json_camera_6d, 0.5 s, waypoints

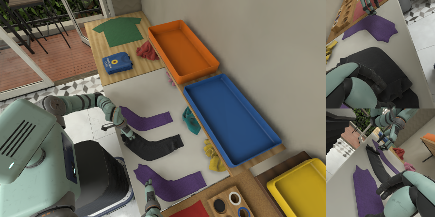R -68 406 763, -4 32 95, -14 -94 31, 40, tips 13 13 104, 17 66 106, 3 65 105. L -209 160 894, -22 37 90, -81 -59 5, 28, tips 13 -19 105, 18 -60 106, 4 -60 106. Base. Camera 1696, 1 -51 -86
{"right": {"position": [-0.068, 0.406, 0.763], "rotation": [-0.989, 0.121, -0.083, -0.141, -0.941, 0.307], "gripper": 0.040, "thumb": [0.013, 0.013, 0.104], "index": [0.017, 0.066, 0.106], "middle": [0.003, 0.065, 0.105]}, "left": {"position": [-0.209, 0.160, 0.894], "rotation": [-0.552, 0.716, -0.427, -0.805, -0.591, 0.050], "gripper": 0.028, "thumb": [0.013, -0.019, 0.105], "index": [0.018, -0.060, 0.106], "middle": [0.004, -0.060, 0.106]}, "base": [0.000, 0.000, 0.000]}

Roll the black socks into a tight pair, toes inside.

{"right": {"position": [-0.069, 0.406, 0.763], "rotation": [-0.989, 0.121, -0.082, -0.141, -0.941, 0.308], "gripper": 0.041, "thumb": [0.013, 0.013, 0.104], "index": [0.017, 0.066, 0.106], "middle": [0.004, 0.066, 0.106]}, "left": {"position": [-0.228, 0.151, 0.903], "rotation": [-0.551, 0.720, -0.422, -0.833, -0.446, 0.326], "gripper": 0.028, "thumb": [0.013, -0.019, 0.105], "index": [0.018, -0.060, 0.106], "middle": [0.004, -0.060, 0.106]}, "base": [0.000, 0.000, 0.000]}
